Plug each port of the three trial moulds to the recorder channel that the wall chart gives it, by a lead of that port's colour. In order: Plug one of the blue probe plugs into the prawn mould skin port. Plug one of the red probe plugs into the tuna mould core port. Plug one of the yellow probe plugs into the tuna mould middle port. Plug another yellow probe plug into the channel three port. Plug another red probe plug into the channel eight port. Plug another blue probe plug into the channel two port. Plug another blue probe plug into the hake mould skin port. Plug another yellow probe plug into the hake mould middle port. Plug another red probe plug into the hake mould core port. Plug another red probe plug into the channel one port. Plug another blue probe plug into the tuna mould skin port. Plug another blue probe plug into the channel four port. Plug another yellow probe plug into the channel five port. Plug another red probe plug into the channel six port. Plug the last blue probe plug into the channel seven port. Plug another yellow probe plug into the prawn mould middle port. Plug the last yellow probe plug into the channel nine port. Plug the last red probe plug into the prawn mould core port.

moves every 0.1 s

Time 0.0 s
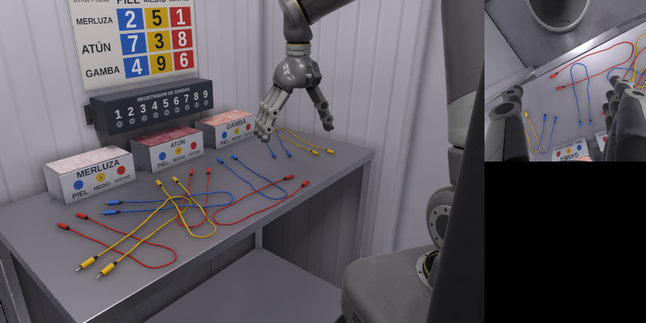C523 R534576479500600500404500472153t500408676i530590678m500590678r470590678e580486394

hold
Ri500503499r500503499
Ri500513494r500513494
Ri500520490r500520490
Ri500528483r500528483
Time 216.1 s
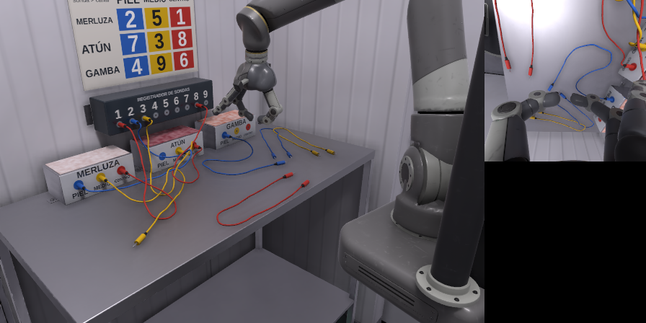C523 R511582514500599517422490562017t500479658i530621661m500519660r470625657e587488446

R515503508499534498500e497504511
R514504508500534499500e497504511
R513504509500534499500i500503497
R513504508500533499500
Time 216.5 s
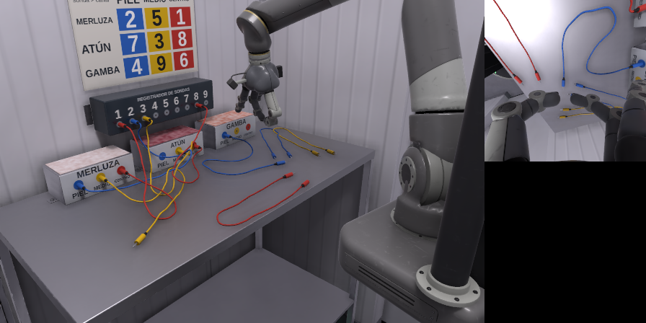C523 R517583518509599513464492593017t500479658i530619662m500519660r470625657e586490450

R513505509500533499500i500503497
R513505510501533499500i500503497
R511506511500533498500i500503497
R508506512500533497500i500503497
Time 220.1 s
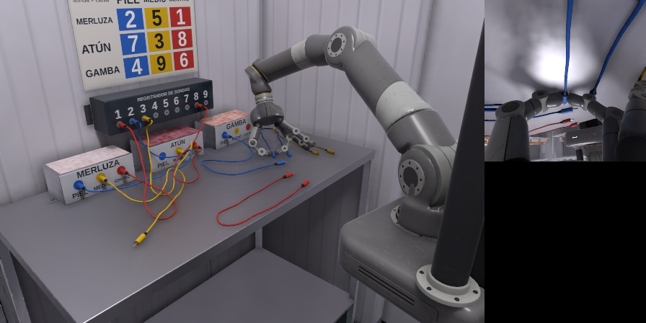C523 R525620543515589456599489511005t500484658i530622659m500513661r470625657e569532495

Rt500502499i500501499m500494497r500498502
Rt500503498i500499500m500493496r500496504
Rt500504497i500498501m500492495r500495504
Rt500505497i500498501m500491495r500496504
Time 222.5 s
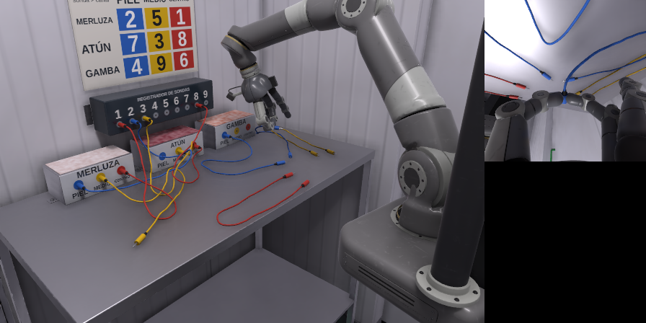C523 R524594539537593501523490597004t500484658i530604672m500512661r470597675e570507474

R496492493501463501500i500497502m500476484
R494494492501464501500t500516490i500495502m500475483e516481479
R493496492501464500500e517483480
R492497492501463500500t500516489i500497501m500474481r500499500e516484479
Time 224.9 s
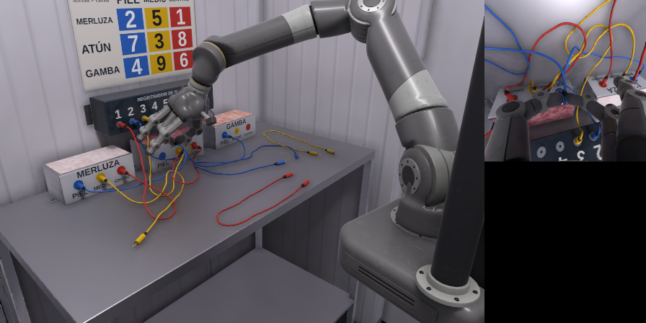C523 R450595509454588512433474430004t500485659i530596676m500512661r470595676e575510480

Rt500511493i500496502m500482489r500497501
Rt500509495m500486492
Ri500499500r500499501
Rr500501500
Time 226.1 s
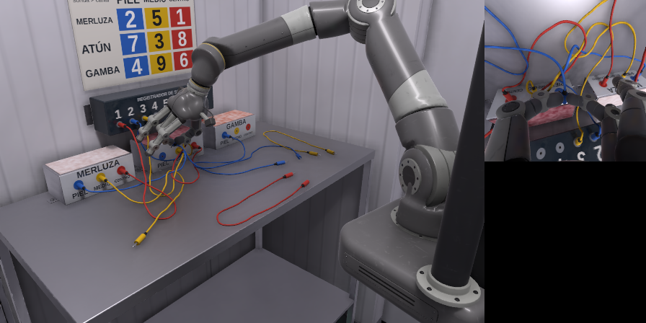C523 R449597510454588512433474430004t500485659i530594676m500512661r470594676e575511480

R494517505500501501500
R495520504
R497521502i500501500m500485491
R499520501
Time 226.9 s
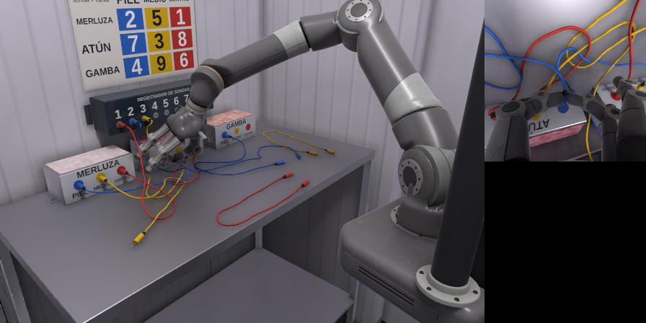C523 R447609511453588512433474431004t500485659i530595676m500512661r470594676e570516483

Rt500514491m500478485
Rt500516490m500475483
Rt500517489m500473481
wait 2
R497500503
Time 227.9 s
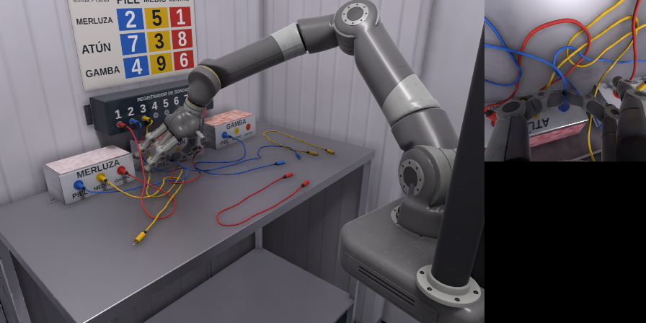C523 R445610513453588512433474430004t500485659i530593677m500512662r470593676e569518485

R495500505t500511493i500498501m500482489r500498501
R495500506500502500500t500513492i500501500m500479487r500500501
R494500507t500514491i500502499m500477485r500501500
Rt500516490m500475483
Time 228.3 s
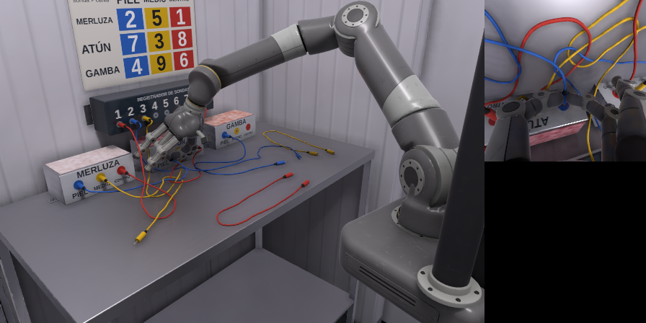C523 R445610514452587511436474428004t500485659i530593677m500512662r470593677e569519485

Rt500517489m500473481
hold
Ri500501500
Rr500501499
R496500503
R498500501
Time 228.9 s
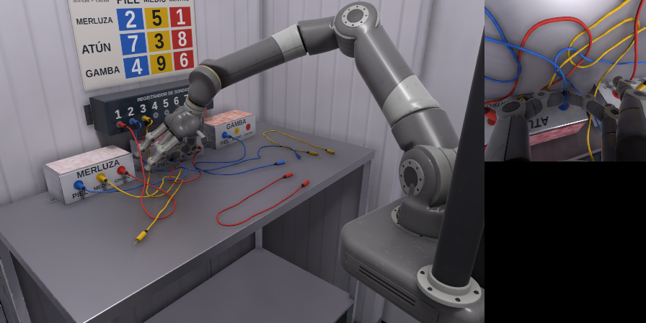C523 R444610514452587511436474428004t500485659i530595677m500512662r470593676e569519486

R500500500e497497497
Re497499498
hold
R498499501
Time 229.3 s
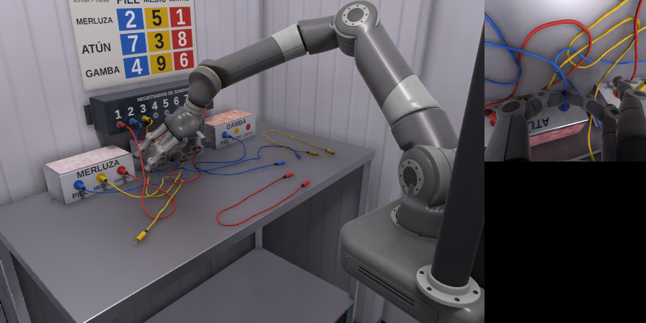C523 R445610514453587512434474429004t500485659i530595677m500512662r470594676e569518485

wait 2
R498500502
hold
R499499501
R499500501
R500500500
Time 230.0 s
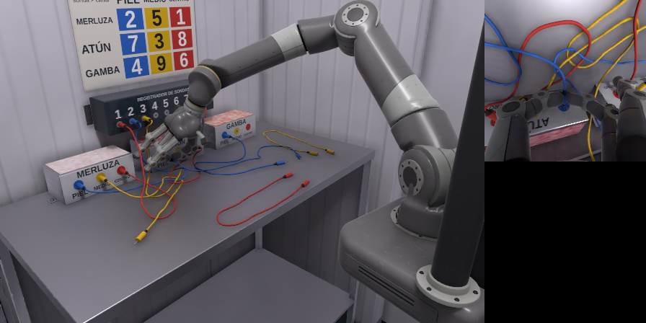C523 R445610513453587512434474430004t500485659i530595677m500512662r470594676e569518485

R499500499
hold
R500498499
R500498500
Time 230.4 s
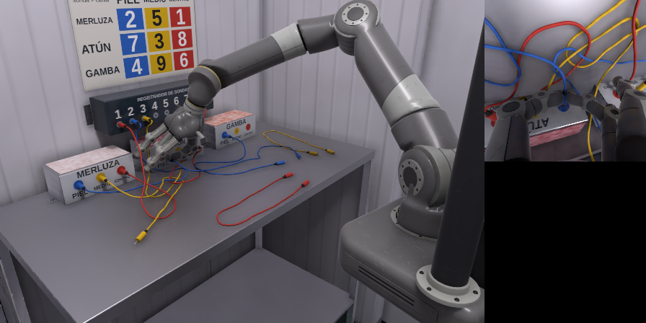C523 R445610513453587512433474430004t500485659i530595677m500512662r470594676e569518485

R500499501
R499500502
hold
R499500502
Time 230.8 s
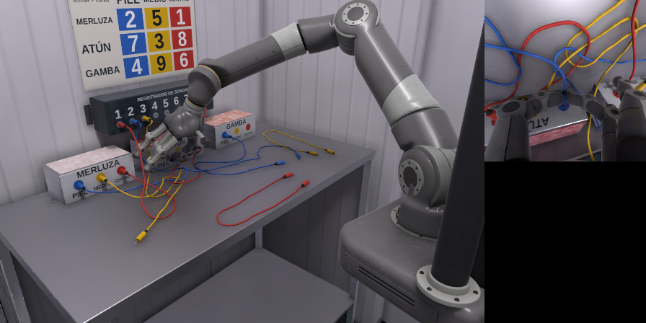C523 R445609513453588512433474430004t500485659i530595677m500512662r470594676e569518485

hold
R500500501
R501500501
R501500502
R502501501
hold
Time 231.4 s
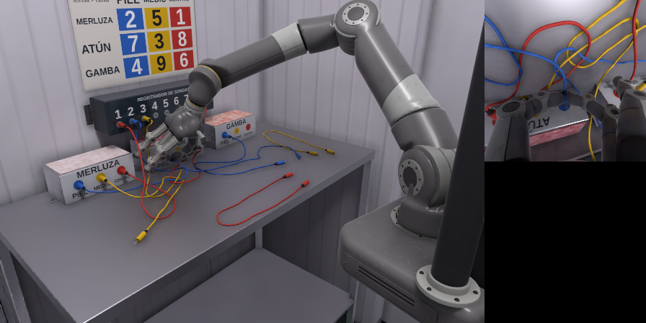C523 R445610513453587512433474430004t500485659i530595677m500512662r470595676e569518485

R500501501
R499501502t500516490i500499500m500475483r500499501
R498501502t500517489m500473481
R498500502
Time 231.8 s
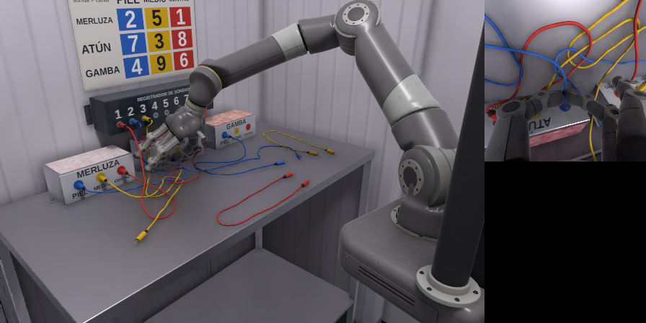C523 R446610514453587512433474430004t500485659i530594677m500512662r470595676e569518485

R498500501i500501500
R499501500
R499502499
hold
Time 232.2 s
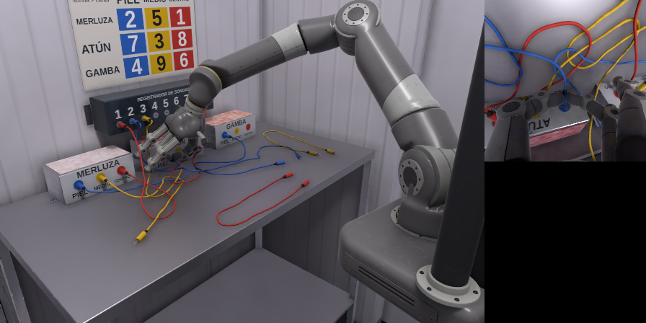C523 R445610513453587512433474430004t500485659i530595677m500512662r470595676e569518485

R499502498
hold
R498500500
R498499501t500516490i500499500m500474483
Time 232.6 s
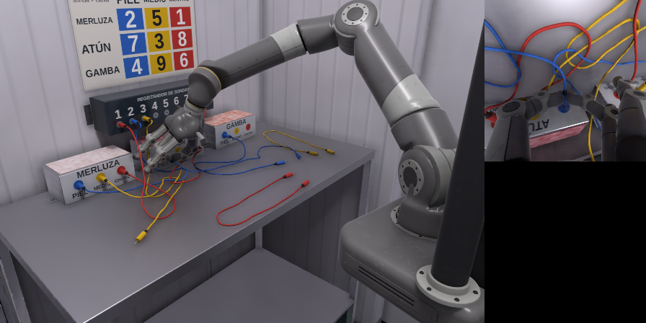C523 R445610513453587512433474431004t500485659i530595677m500512662r470594677e569518485

Rt500517488m500472480
R498500502
hold
R499499500
hold
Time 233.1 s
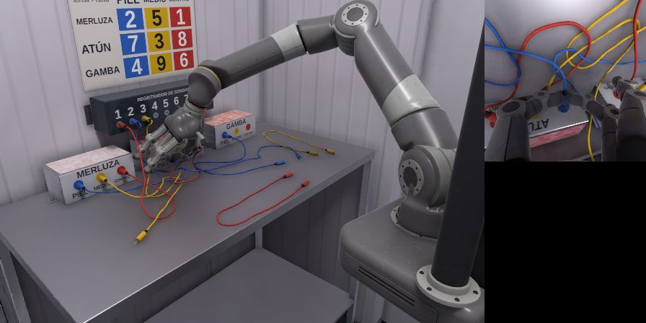C523 R445610513453587512433474430004t500485659i530594677m500512662r470594677e569518485

R499499499
R499498499
hold
R499499501
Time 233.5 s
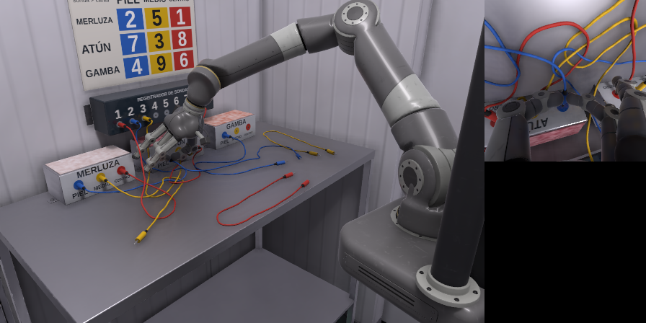C523 R445610513453588512433474430004t500485659i530594677m500512662r470594677e569517484

hold
R499500502
R499501502
hold
R500500502
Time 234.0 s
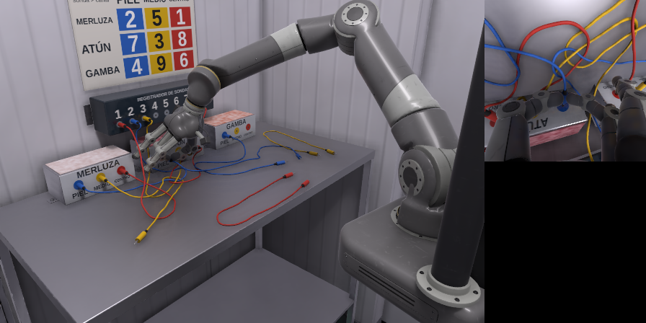C523 R445610513453587512433474430004t500485659i530594677m500512662r470594677e569518485

R500499501
R500498501
R501498500
R502499501
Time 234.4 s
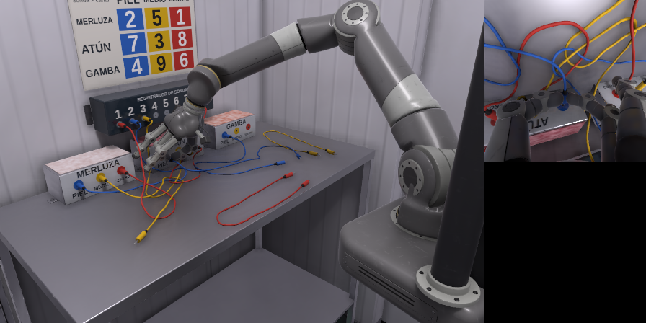C523 R445609513453587512433474430004t500485659i530594677m500512662r470594676e569517484

R501499502
Rt500516489m500474482
R499500502t500518488m500472480
R498500502
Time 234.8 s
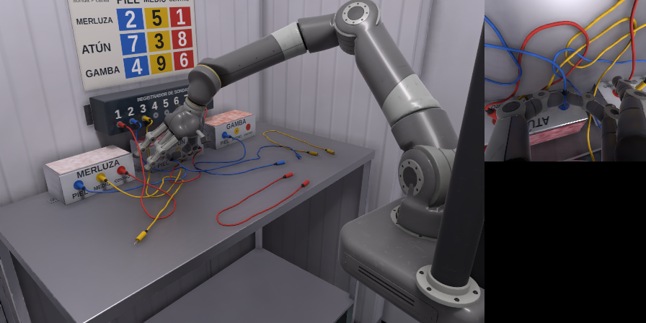C523 R445609513453588512433474430004t500485659i530594677m500512662r470594676e569517484

R498500501i500501500
hold
R500501501
R501501501
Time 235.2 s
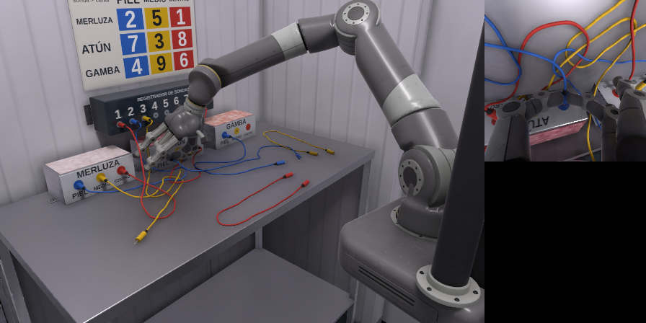C523 R445609513453587512433474430004t500485659i530595677m500512662r470594677e569518485

R501500501
R502500500
R502501501
R500501502t500517489i500499500m500474482
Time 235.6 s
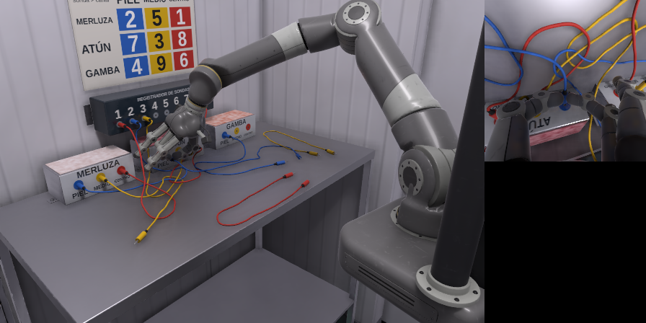C523 R446609514453587512433474431004t500485659i530595677m500512662r470595676e569517484

R499500502t500513492i500498500m500478486r500498501
R498500502t500512492m500480487
R498500502t500514491m500478485r500499500
Rt500515490i500501500m500475483
R499500501t500517489m500473481
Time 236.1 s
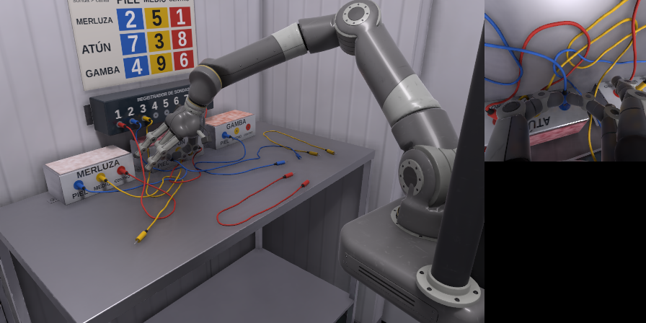C523 R445609514453587512434474430004t500485659i530593677m500512662r470594676e569518485

R501501501t500518488i500501500m500472480r500501500
hold
R501502500
R500502499
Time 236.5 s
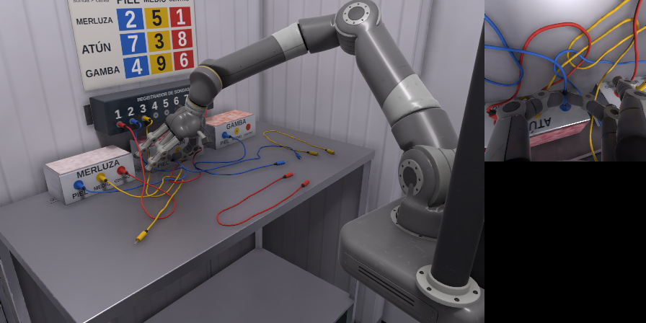C523 R446610514453587512433474431004t500485659i530594677m500512662r470595676e570517485

R499501500t500517489m500473482r500499500
R499500502t500514491i500499500m500477485r500498501
R498500502t500515490m500475483
R498500502t500517489i500501500m500473481r500499501
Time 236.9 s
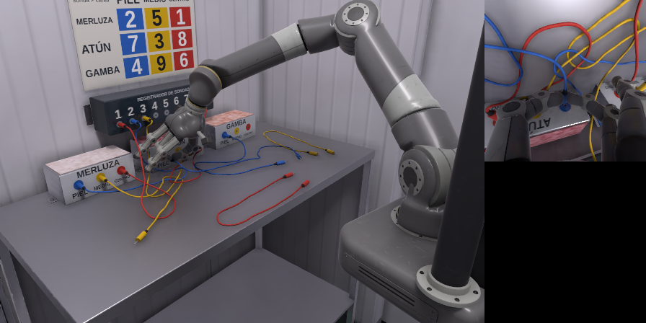C523 R445610514453587512433474430004t500485659i530593677m500512662r470595676e569518485

R499500502t500518488m500472480r500499500
R500501501
R500502500
R499501500
R499501499
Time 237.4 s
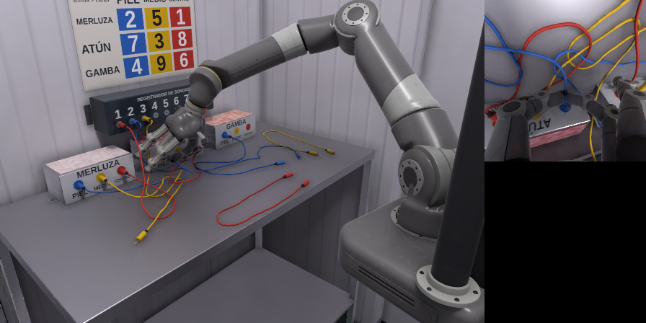C523 R446610514453587512433474430003t500485659i530595677m500512662r470595676e569518485

R499501499
hold
R498501500
R498501501
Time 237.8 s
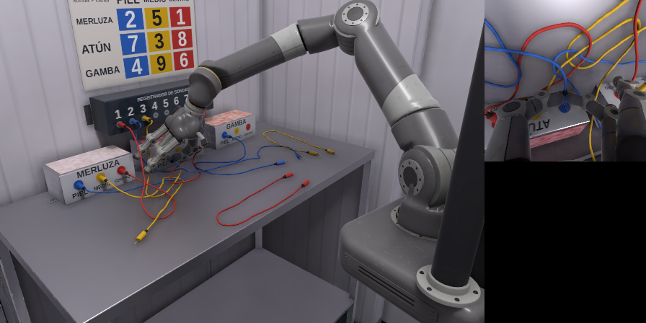C523 R445610513453587512433474430003t500485659i530595677m500512662r470595676e569518485

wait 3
R499500500
R498500499
hold
R499500498
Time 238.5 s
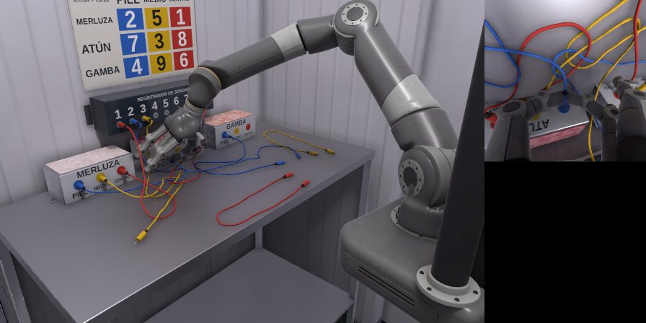C523 R445610513453587512433474430003t500485659i530595677m500512662r470594676e569518485

R499500499
R498500500
R498500501t500516489i500499500m500474482
Rt500518488m500472480
R498500502
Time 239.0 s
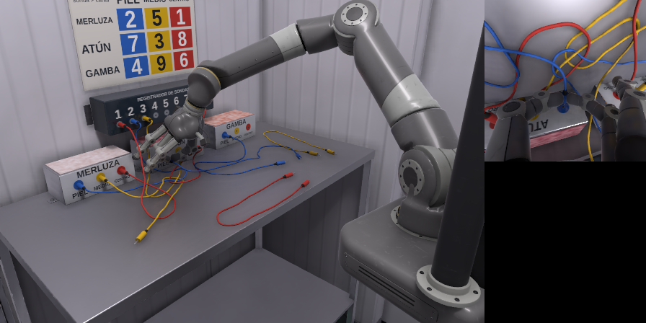C523 R445610513453587512433474430003t500485659i530594677m500512662r470594676e568518484

hold
R499499500
hold
R499498500
R500498499
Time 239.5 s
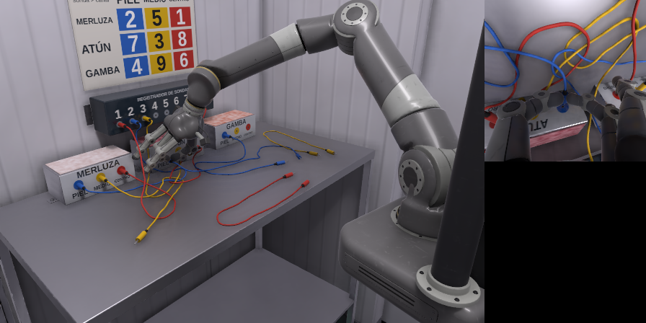C523 R445610513453588512433474430003t500485659i530594677m500512662r470594676e568518484

R500498500
R499499501
Rt500516489m500474482
R498500502t500518488m500472480
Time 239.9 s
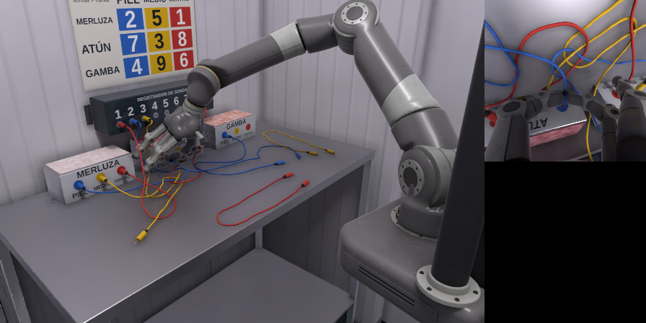C523 R445610513453587512433474430003t500485659i530594677m500512662r470594676e568517484

R498501502
R499501502
R500500501
R500499500
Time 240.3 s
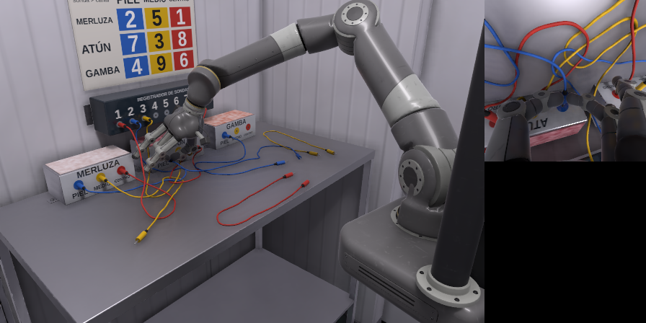C523 R445610513453587512433474430003t500485659i530594677m500512662r470594676e569518484

hold
R500498500
R501498500
R500498501
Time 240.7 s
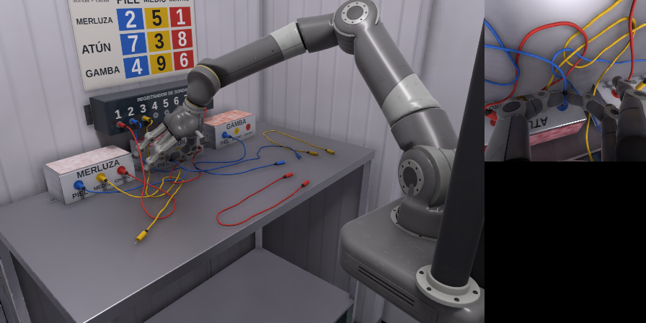C523 R445609513453587512433474430003t500485659i530594677m500512662r470594676e569517484

R499500502t500517489m500473481
Rt500514491m500477485r500499501
R499501502t500515490m500475483r500500501
Rt500517489m500473481
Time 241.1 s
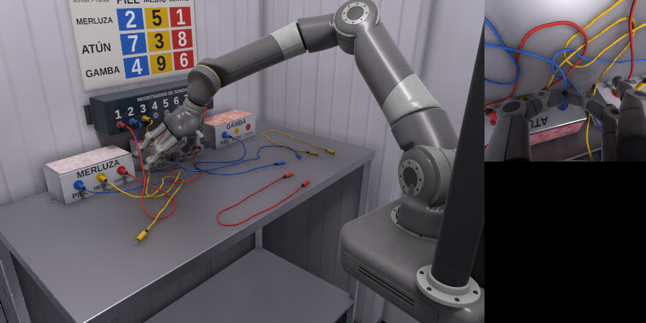C523 R445609513453587512433474430003t500485659i530594677m500512662r470594677e569517484

R500500501t500518488m500472480
Rr500500499
R501500501
R502500501
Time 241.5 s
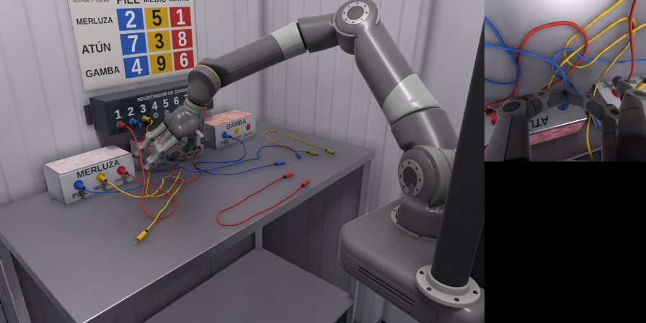C523 R445609513453587512433474430003t500485659i530594677m500512662r470594676e569517484

R502499501
R500499502
Rt500515490m500475483r500499501
R498500502m500476484
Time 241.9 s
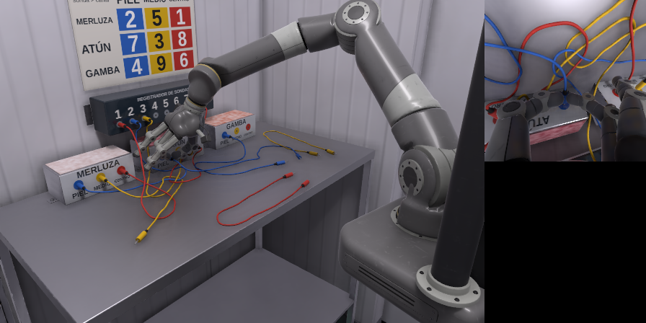C523 R445609513453587512433474430003t500485659i530594677m500512662r470594676e569517484

Rt500516489m500474482
R498501501t500518488m500472480
R500501501r500501500
R501501501
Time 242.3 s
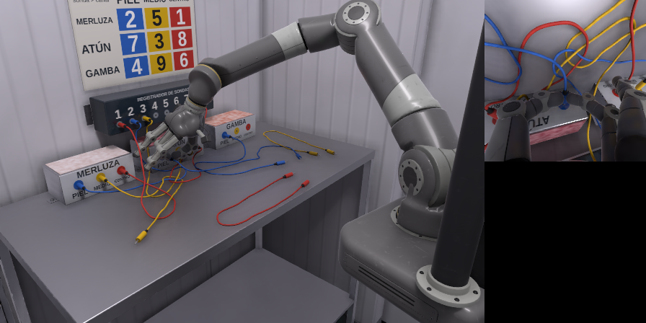C523 R445609513453587512433474430003t500485659i530594677m500512662r470594676e569517484

hold
R501501500
R502501501
R500501502t500517489m500473481r500499500
Rt500514491m500477485r500498500
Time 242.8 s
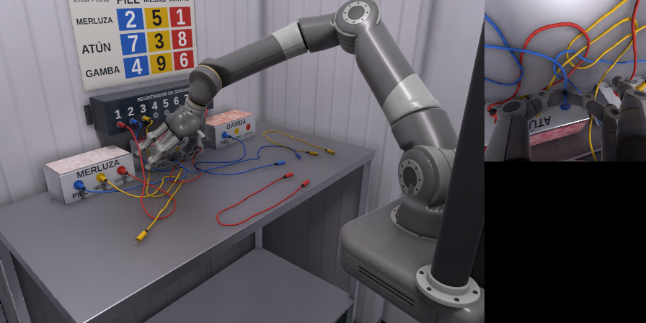C523 R446609514453587512433474431003t500485659i530594677m500512662r470595676e569517484

R498500502t500515490m500475483
R498499502t500517489m500473481r500499500
Rt500518488m500472480
R500500501
R501501501
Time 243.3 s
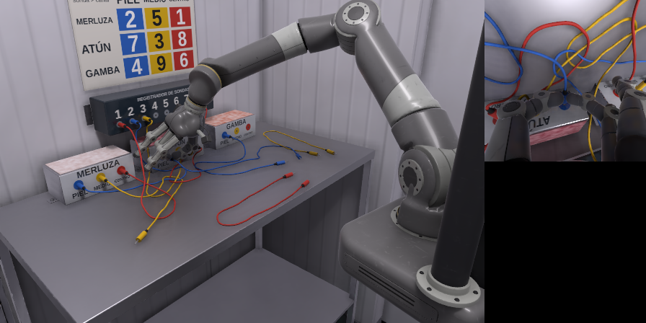C523 R445609514453587512434474430003t500485659i530594677m500512662r470594676e569517484

R501500501
R500499502
R499500502
R498501501t500517489m500473481
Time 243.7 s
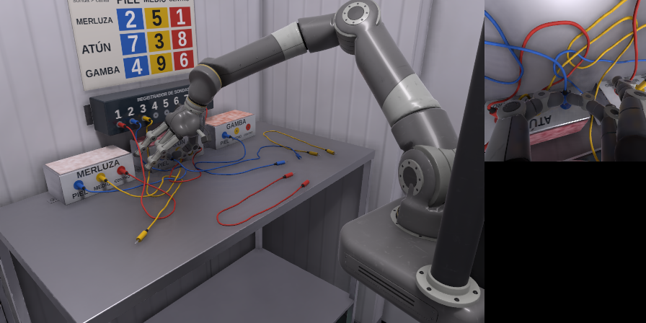C523 R445609514453587512433474431003t500485659i530594677m500512662r470594676e569517484

R498500501500501500500t500513491i500498501m500478486r500497501
R498499502499503499500t500510494i500497501m500483490r500496502
R497499502499505499500t500509494i500498500m500484491r500498501
R496500504499506499500t500510494i500501500m500483490r500501500
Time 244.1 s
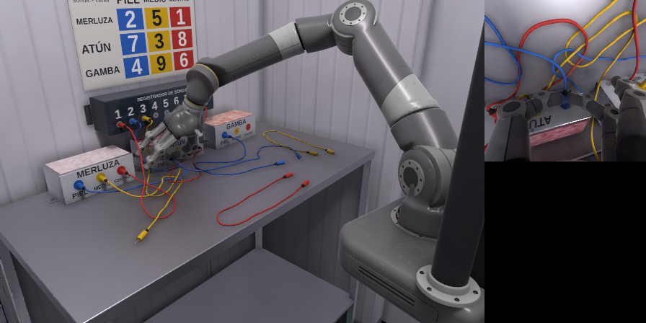C523 R445609515455588513430474433004t500485659i530592678m500512662r470592677e567517484

R497500505498506499500t500512493i500503499m500480488
R497500505498506499500t500513492m500478486r500502499
R498500505499505500500t500515490m500476484
R498500504500503500500t500516489m500474482
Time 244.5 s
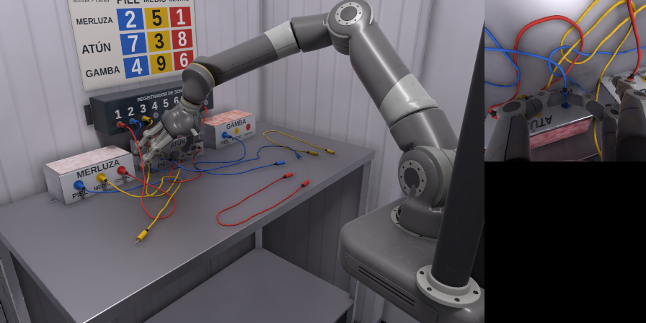C523 R444609515457589515424473441004t500485660i530594677m500512662r470593676e565517482

R498501505t500518488m500472480r500501500
R498500505500500501500
R498500506
hold
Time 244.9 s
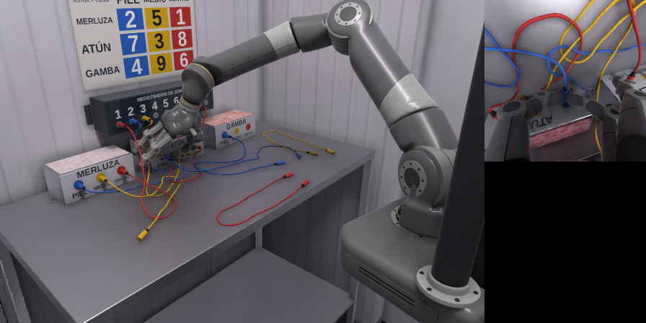C523 R443609516457589515423473442004t500485660i530594677m500512662r470595676e564517482

R498501505
R498501505
R498500505
R498500505
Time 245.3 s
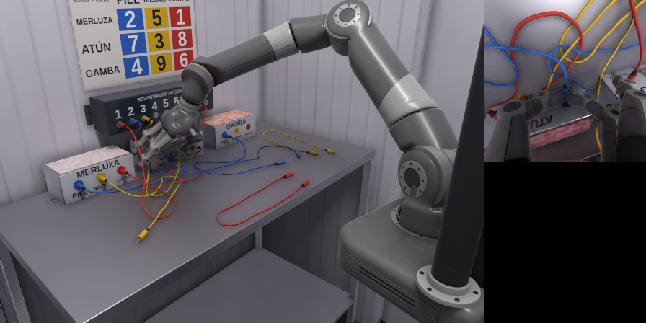C523 R443609516457589515423473442004t500485660i530594677m500512662r470595676e564518483

R498500505500500501500
R498500505
R498500505
R497500505
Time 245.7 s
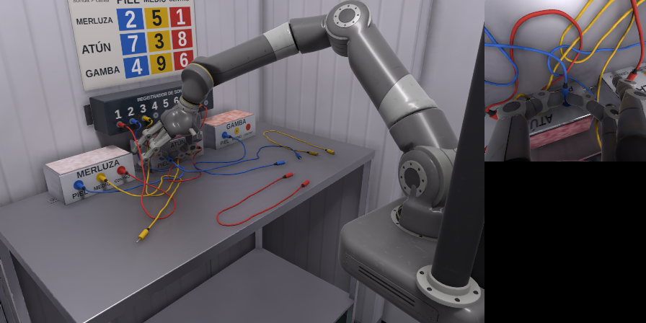C523 R443609517456589515423472442003t500485660i530594677m500512662r470595676e564518483

hold
R498500505
R497500505
R497500505500500501500
